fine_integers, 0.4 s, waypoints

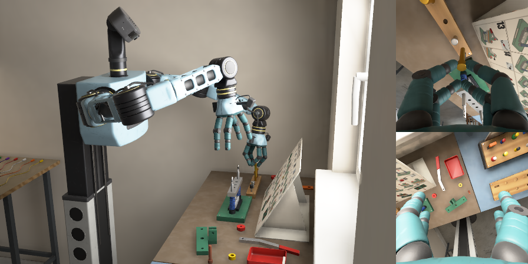R 513 -198 1192, 16 -6 -98, -34 -94 0, 112, tips 19 -66 131, 19 66 131, -19 66 131, -19 -66 131. L 500 358 927, -10 -18 -98, 87 -49 0, 10, tips 18 12 130, 19 -14 131, -19 -7 128, -19 5 128. Base. Camera 754 -1502 1581, -25 93 -26, 97 26 -2
51312,-19832,119193,30495,-5400,2654,11170,1858,-6605,13108,1857,6589,13114,-1857,6591,13113,-1857,-6604,13108,49950,35849,92749,26126,15246,-2697,999,1848,1246,13037,1857,-1373,13071,-1857,-698,12802,-1857,495,12777,0,0,0

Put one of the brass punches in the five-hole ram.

51291,-19845,119204,30508,-5400,2654,11170,1858,-6583,13117,1857,6567,13123,-1857,6567,13123,-1857,-6567,13123,48663,23750,97863,26108,15223,-2771,0,1846,318,12666,1857,74,12420,-1857,-7,12458,-1857,-214,12408,3,-5,2
